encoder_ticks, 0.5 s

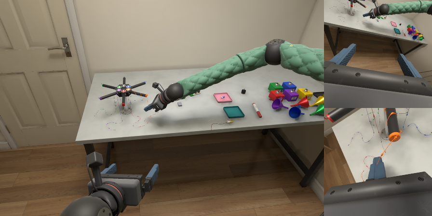R joints 83 32 -108 84 -137 29 58, 992 -79 890, 67 35 -66, 45 -89 -1, 0. L joints -1 53 15 130 -79 67 -18, 589 340 1129, 40 -80 -44, -82 -53 22, 110. Torso joints 739. Camera 305 541 1582, 54 -59 -60, -73 -68 1
2996,2417,821,3008,489,2380,2704,0,2038,2654,2214,3532,1146,2806,1840,110,739

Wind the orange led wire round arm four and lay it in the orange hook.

2995,2417,822,3009,487,2381,2705,0,2037,2653,2215,3532,1147,2806,1839,110,739
